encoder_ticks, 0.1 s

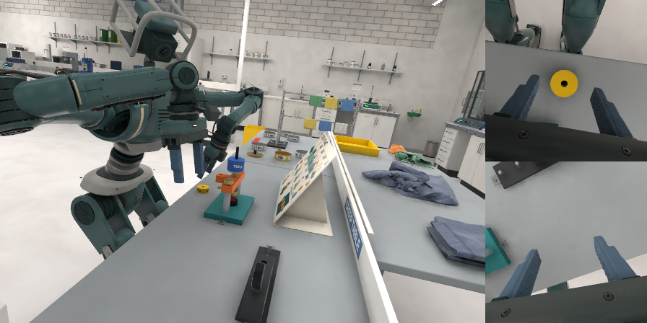R joints 137 83 -115 131 -80 98 58, 335 -333 231, 17 -3 -98, -18 -98 0, 70. L joints 100 31 -111 132 -73 72 -92, 222 93 82, -34 3 -94, 9 100 0, 67. Torso joints 351. Base. Camera 571 -902 448, -19 94 -28, 97 23 11
3607,2992,745,3541,1140,3158,2709,70,3188,2401,787,3547,1220,2867,1006,67,351,0,0,2048

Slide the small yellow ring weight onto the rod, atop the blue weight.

3607,2991,745,3540,1140,3158,2710,70,3173,2399,774,3545,1196,2857,1009,67,351,0,0,2048
